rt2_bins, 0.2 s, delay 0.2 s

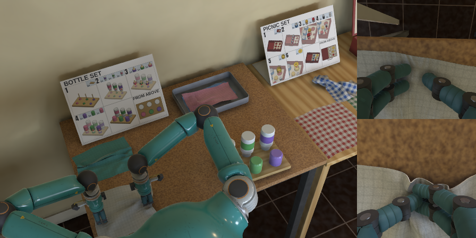R 371 8 14, -1 -1 -100, -100 6 0, 0, tips 0 -2 140, 12 3 144, -12 3 143. L 386 191 17, 0 0 -100, 100 -7 0, 14, tips 0 16 145, 12 -15 146, -12 -16 146. Base. Camera -505 199 1405, 63 -26 -73, -43 -90 -6

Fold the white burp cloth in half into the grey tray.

0 128 128 134 128 128 128 249 128 121 130 128 136 130 128 135 129 128 128 134 128 128 128 181 128 129 128 128 126 127 128 126 128 128 128 128
